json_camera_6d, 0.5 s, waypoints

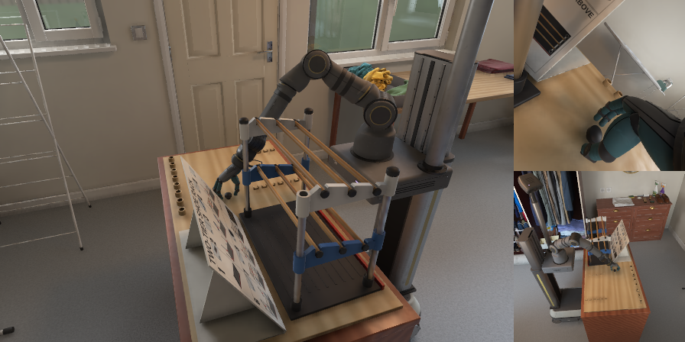R -102 83 1167, 2 86 51, -95 17 -26, 40, tips 13 13 104, 20 66 105, 5 66 105. Base. Camera 704, -2 -86 -51
{"arm": {"position": [-0.102, 0.083, 1.167], "rotation": [0.309, 0.485, -0.818, -0.951, 0.175, -0.256], "gripper": 0.040, "thumb": [0.013, 0.013, 0.104], "index": [0.020, 0.066, 0.105], "middle": [0.005, 0.066, 0.105]}, "base": [0.000, 0.000, 0.000]}

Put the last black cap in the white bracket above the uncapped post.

{"arm": {"position": [-0.102, 0.083, 1.167], "rotation": [0.312, 0.484, -0.817, -0.950, 0.174, -0.260], "gripper": 0.019, "thumb": [0.014, 0.027, 0.103], "index": [0.019, 0.057, 0.104], "middle": [0.003, 0.057, 0.103]}, "base": [0.000, 0.000, 0.000]}
